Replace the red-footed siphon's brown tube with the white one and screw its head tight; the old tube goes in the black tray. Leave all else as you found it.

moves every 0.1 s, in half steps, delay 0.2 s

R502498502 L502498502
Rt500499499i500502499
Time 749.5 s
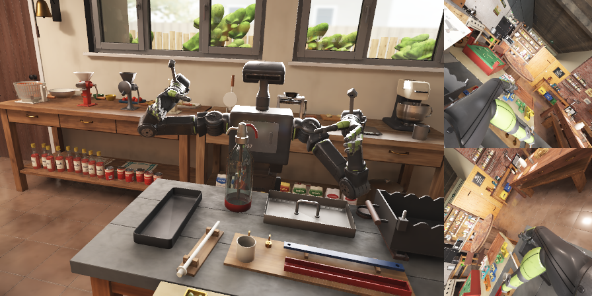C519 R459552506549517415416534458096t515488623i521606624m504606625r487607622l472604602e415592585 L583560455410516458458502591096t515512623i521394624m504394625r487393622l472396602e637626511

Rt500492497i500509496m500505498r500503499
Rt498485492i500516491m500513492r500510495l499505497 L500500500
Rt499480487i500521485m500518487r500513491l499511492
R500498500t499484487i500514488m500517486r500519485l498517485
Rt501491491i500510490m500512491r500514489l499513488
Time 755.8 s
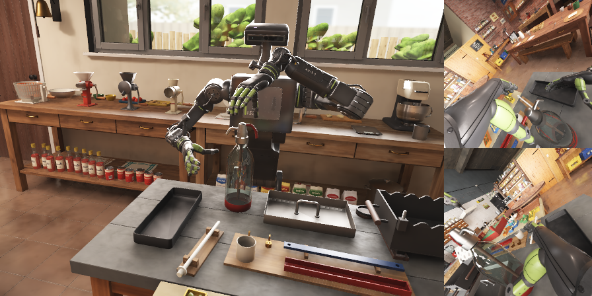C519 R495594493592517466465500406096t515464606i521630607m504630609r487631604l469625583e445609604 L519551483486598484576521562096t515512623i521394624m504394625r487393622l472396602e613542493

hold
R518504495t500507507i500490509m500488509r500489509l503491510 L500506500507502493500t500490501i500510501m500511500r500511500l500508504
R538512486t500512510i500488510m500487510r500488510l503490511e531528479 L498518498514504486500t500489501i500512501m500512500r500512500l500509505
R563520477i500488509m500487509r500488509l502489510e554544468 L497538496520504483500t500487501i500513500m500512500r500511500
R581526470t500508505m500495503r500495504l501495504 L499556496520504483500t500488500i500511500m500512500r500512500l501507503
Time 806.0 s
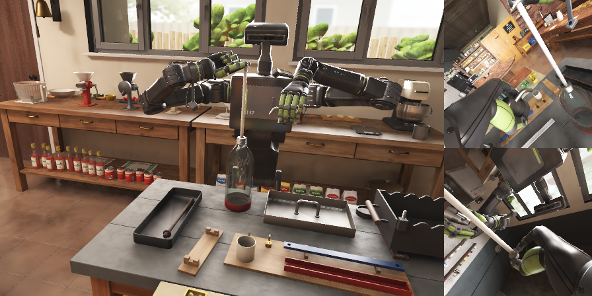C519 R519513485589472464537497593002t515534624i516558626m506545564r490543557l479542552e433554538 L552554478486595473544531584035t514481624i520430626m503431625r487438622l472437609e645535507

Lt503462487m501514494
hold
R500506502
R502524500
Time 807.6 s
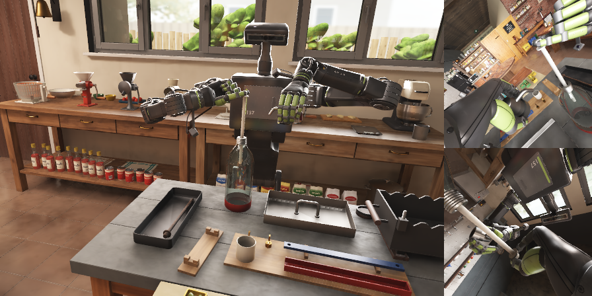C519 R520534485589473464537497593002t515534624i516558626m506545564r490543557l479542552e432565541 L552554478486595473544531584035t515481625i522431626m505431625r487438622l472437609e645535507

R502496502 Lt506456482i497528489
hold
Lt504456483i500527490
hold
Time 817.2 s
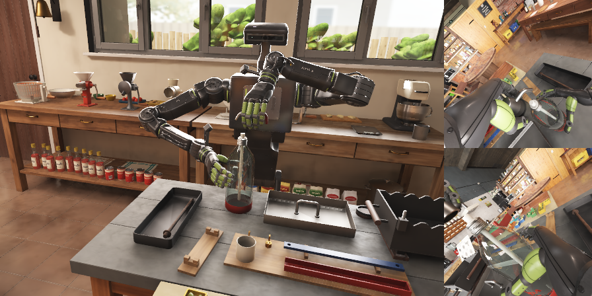C519 R519601481593517466466500406096t515475616i521612620m504614621r487615617l472612596e424579566 L524560480498600496553504585035t515481625i522431626m504432625r487438622l472437609e615531496

Rt500503501i500500499 L496506503e496496501
Rt500508503i500496502m500497501 Le500498500
Rt500500501i500501500m500501500 L502496502498500502500
Rt500503501i500499501m500499501
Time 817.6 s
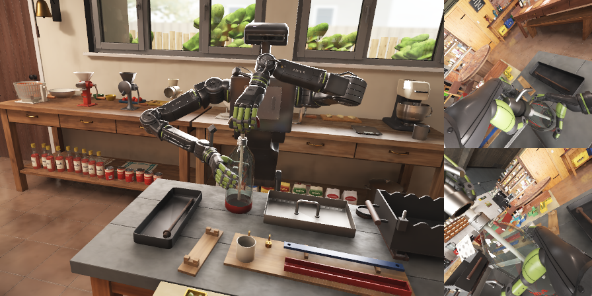C519 R521601480592518466465500406096t515480618i521613620m504614621r487615617l472612596e426580562 L519563481501600500554499584035t515481625i522431626m504432625r487438622l472437609e608531495

Rt500496498i500503498m500502499l500500501
R500498498i500502499 L502498500
R495498495 L501500496
R493496495 L501500496
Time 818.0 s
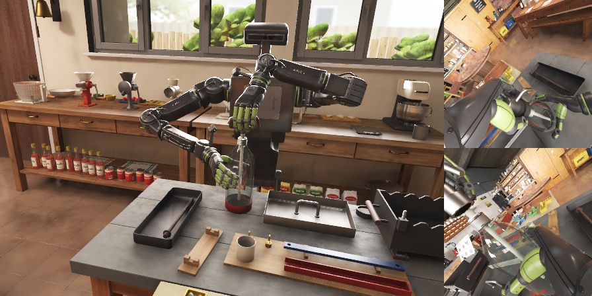C519 R521601480592518466465500406096t515482619i521612620m504614621r487615617l471612597e426580563 L519563481500600500554500584035t515481625i522431626m504432625r487438622l472437609e608532495

R498496498t500499500
hold
hold
hold
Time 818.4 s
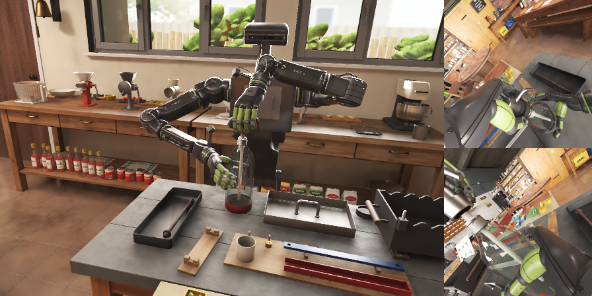C519 R520601479592518466465500406096t515480619i521614620m504614620r487615617l472612597e426580563 L519563480500600500554500584035t515481625i522431626m504432625r487438622l472437609e608532495

R502498502
hold
R504498501
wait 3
L504502501
L504508501
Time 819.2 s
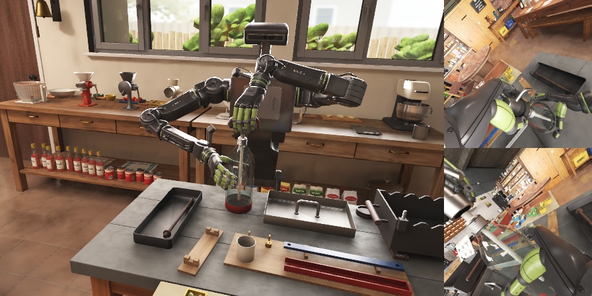C519 R520601479592518466465500406096t515480619i521614620m504614620r487615617l472612597e426580563 L519563480500600500554500584035t515481625i522431626m504432625r487438622l472437609e608532495

L504514501
L502516502
L503514504
L503512504
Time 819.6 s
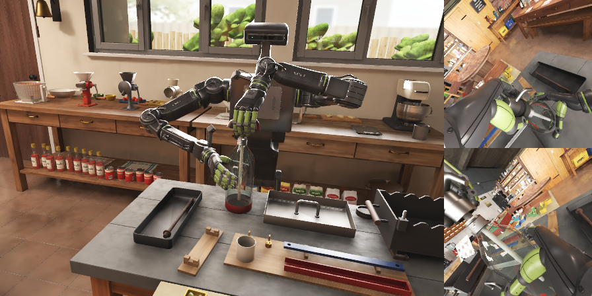C519 R520601479592518466465500406096t515480619i521614620m504614620r487615617l472612597e426580563 L519566479500600500554500584035t515481625i522431626m504432625r487438622l472437609e609533494

L504510501
L504508501
L502506502
L502506502
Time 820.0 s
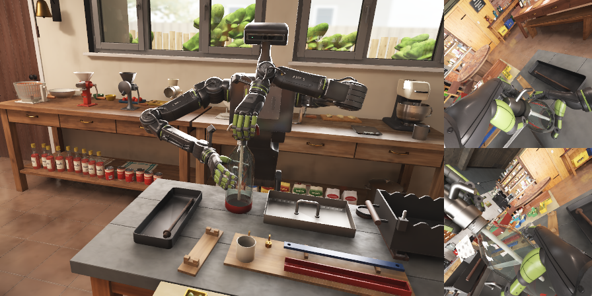C519 R520601479592518466465500406096t515480619i521614620m504614620r487615617l472612597e426580563 L519569480500600500554500584035t515481625i522431626m504432625r487438622l472437609e609535494

hold
Lt504461486i498526491
Lt505457483i498528489m502514495
Lt505456483m502515495
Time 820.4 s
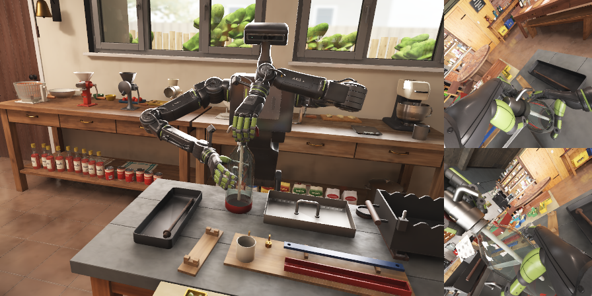C519 R520601479592518466465500406096t515480619i521614620m504614620r487615617l472612597e426580563 L519570480500600500554500584035t516481625i522430626m504432625r487438622l472437609e609536494

Rt500502501i500497501m500498501r500497502l500497502 L504500501t504460486i499526491m501513495
Rt500512506i500488506m500489505r500487504l501485509 L502500502502500500500t502481496i499512497m500506498
Rm500489505r500487504l500491506 L502498502t500501500i500499500m499500500
Rt500511504i500489504m500489503r500490502l500492505 L505486503491500505500t500503500i500498500m500498500r500497500l500497500
Rt501499499i500492501m500489501r500487501l500495502 L507470507476500514500t500504500i500496500m500496500r500495500l500495500
R502498500i500503499m500488500l501492504 L507460503469500521500t500510499i500489499m500488499r500486500l499484501
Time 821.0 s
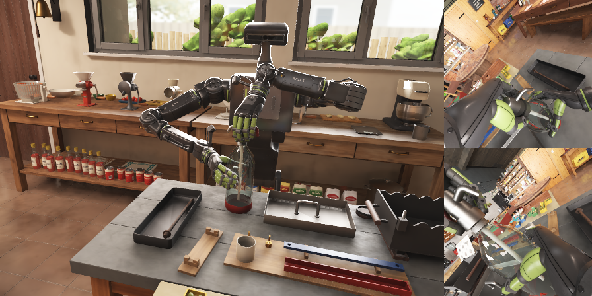C519 R520601479592518466466500406096t515485622i521605624m504606625r488604621l472601604e426580563 L519570480500600501554499584037t516482625i521429626m504430626r487438622l472437609e609536494

Rt500513503i500496501m500499500r500499500l500499500 L505458493469500521500t500519499i499475498m500479499r500471500l497473499
Rt500532505i500485503m500498500r500499500 L510464482472500518500t499521499i500476499m500475499r500474501l500473496
Rt501547503i499474503m500493500r500498500 L514474474480500513500t499514500i500486500m500484500r500481500l501483495
Rt501545501i499475503m500488500r500490501 L514486460489500508500t499505500r500490499l502493497
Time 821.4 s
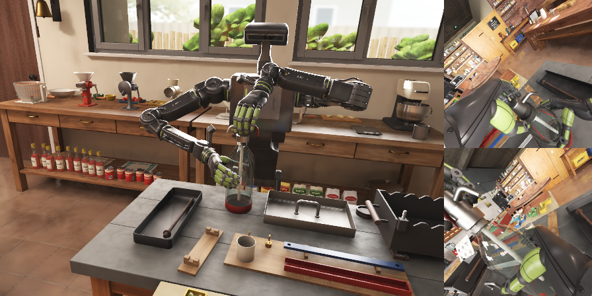C519 R520601479592518466465500406096t515487622i521603625m504595625r487595622l472594607e426580563 L520563478488597481552523582063t516493624i521414625m504417625r487421622l471418611e614535495

Rt502549500i500470500m501482499l501497502 L510494444494502503500l501497498
Rl501495503 L492500441e496504499
L470500448500502500500e477500495
Rm500482498r501489501l500498501 L451498467500504502500e456502492
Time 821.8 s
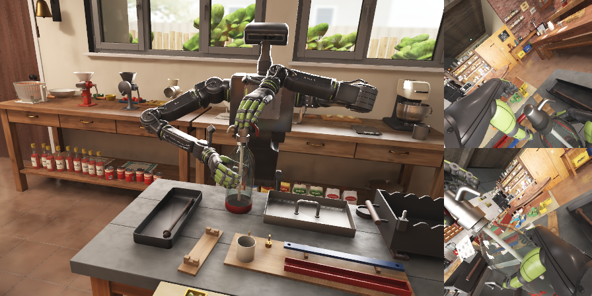C519 R520601479592517466465500406090t515492624i521598626m504596626r487597622l472596606e426580563 L521560469482594471551534579091t515506624i521400625m504401625r487401622l472401605e619537495

L440498488500504500500e444502492
Rt499549499 L439498515500504500500t501498501e443496494
L447498538t502498501e449494497
Rt498549500r500491500l500498501 L467498555498502502500t504498501e465496499
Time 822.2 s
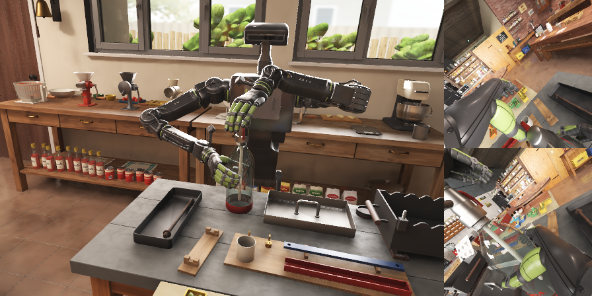C519 R520601479592518466465500406089t517492624i521596625m504596625r488596622l472593608e426580563 L512560461481594472553534578092t513507624i521400625m504401625r487400622l473404606e611537494

L489500566e486496500
L517500564500502500500t504500500e508496501
L538498555500504500500t502501500e531498502
Rr501489501l501498501 L553498535500504500500t501502500e551502503
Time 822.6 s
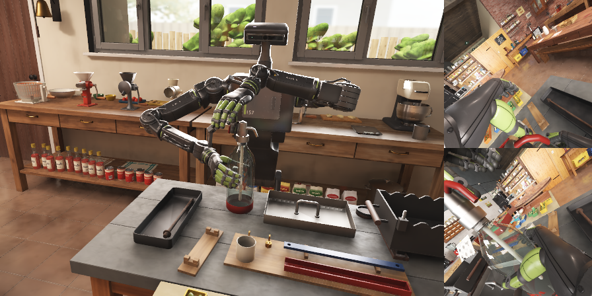C519 R521601479592517466466499406089t516492624i521596625m504596625r488596622l472593608e426580563 L504560471480594472555534576088t515504625i521400625m504401625r487400622l473404606e603536494

L562500511t500503500e561506505
L561500485500504500500t499503499e566512509
L552498464t498502499e556512510
L531498447500504500500t497502499e533510507
